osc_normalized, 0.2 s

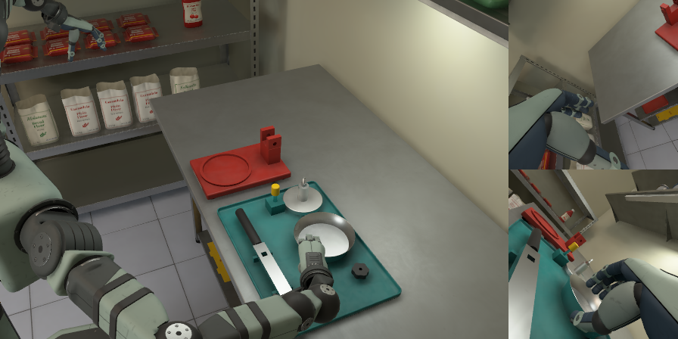R 490 -427 69, 40 42 -82, 57 59 58, 36, tips 12 15 104, 18 64 105, 3 64 105, -10 64 102. L 429 342 321, 0 0 -100, -100 0 0, 81, tips 13 10 103, 18 -89 104, 3 -89 105, -11 -90 102. Base. Camera -75 -874 915, 53 57 -64, 73 -68 -1

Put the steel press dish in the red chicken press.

[0.043, -0.014, 0.023, 0.000, 0.000, 0.000, 0.10, 0.000, 0.000, 0.000, 0.000, 0.000, 0.000, 0.000, 0.000, 0.000, 0.000, 0.000, 0.000, 0.000, 0.000, 0.000, 0.000, 0.000, 0.000, -1.00, 0.000, 0.000, 0.000, 0.000, 0.000, 0.000, 0.000, 0.000, 0.000, 0.000, 0.000, 0.000, 0.000, 0.000, 0.000]
